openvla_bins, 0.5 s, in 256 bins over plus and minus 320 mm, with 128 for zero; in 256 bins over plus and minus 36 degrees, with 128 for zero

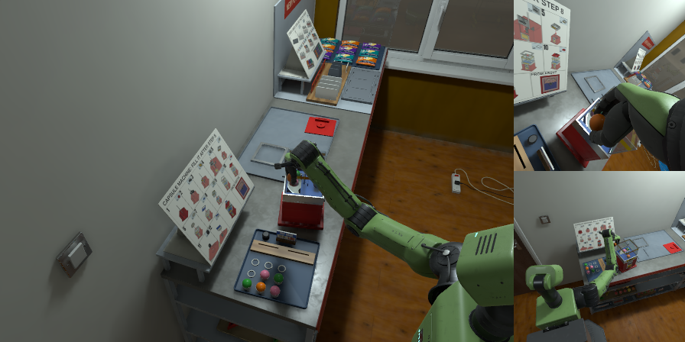R 125 23 1303, 6 72 69, -13 -68 73, 29, tips 15 24 124, 23 68 125, 6 68 125, -11 43 56. Base. Camera 1210, -2 -74 -67

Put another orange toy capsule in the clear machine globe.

157 100 137 126 158 140 38 128 128 128 128 128 128 128 128 128 128 128 128 128 128 128
